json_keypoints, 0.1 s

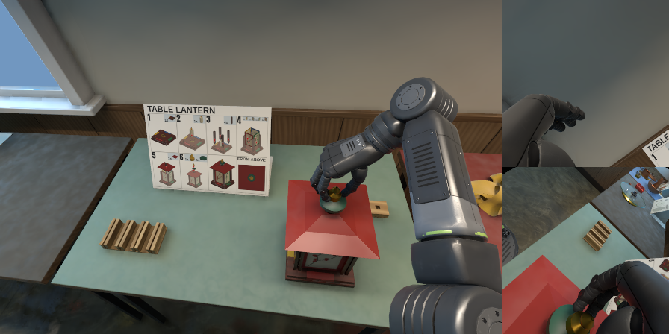R 401 -516 295, 0 -1 -100, 11 99 -1, 22, tips 15 28 124, 24 65 126, 6 64 125, -10 41 66, -21 39 59. L 549 63 585, 47 -17 -87, -81 30 -50, 96, tips 15 12 123, 21 -106 124, 4 -106 125, -13 -107 122, -28 -104 102. Base. Camera 101 -330 750, 66 -4 -75, -13 -99 -6
{"right": {"points": [401.2, -515.8, 415.1, 398.4, -537.4, 295.2, 403.1, -495.6, 295.0], "thumb": [14.8, 27.6, 124.0], "index": [24.3, 64.9, 125.6], "middle": [6.4, 64.5, 125.3], "ring": [-9.8, 40.6, 66.0], "little": [-21.1, 39.1, 59.4]}, "left": {"points": [492.9, 83.2, 689.2, 501.9, 80.4, 556.2, 596.3, 45.6, 614.0], "thumb": [15.0, 12.0, 123.1], "index": [21.1, -105.6, 124.2], "middle": [4.0, -106.2, 125.3], "ring": [-12.6, -106.9, 121.5], "little": [-28.1, -104.4, 102.2]}, "base": [0.0, 0.0, 0.000]}

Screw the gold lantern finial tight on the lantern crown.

{"right": {"points": [399.9, -516.8, 414.5, 393.8, -528.9, 294.5, 406.4, -505.3, 294.5], "thumb": [15.8, 32.6, 123.0], "index": [23.3, 61.9, 124.6], "middle": [6.4, 62.5, 124.3], "ring": [-9.8, 40.7, 66.2], "little": [-20.8, 39.1, 59.4]}, "left": {"points": [493.0, 82.9, 689.2, 502.0, 80.1, 556.2, 596.4, 45.4, 614.0]}, "base": [0.1, 0.0, 0.000]}
